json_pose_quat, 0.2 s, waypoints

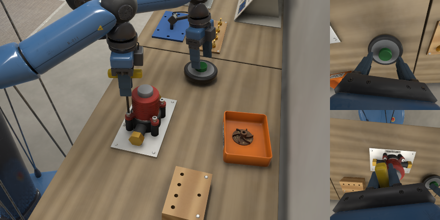R 375 100 159, 0 0 -100, -36 93 0, 22. L 489 412 72, 15 -3 -99, 22 98 0, 66. Base. Camera 692 -474 711, -25 67 -70, 93 36 2
{"right": {"position": [0.375, 0.100, 0.159], "rotation": [0.000, 0.182, -0.983, 0.002], "gripper": 0.022}, "left": {"position": [0.489, 0.412, 0.072], "rotation": [0.079, 0.109, 0.991, -0.009], "gripper": 0.066}, "base": [0.000, 0.000, 0.000]}

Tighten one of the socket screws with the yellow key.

{"right": {"position": [0.375, 0.099, 0.160], "rotation": [0.001, 0.402, -0.916, 0.002], "gripper": 0.000}, "left": {"rotation": [0.078, 0.108, 0.991, -0.009]}}
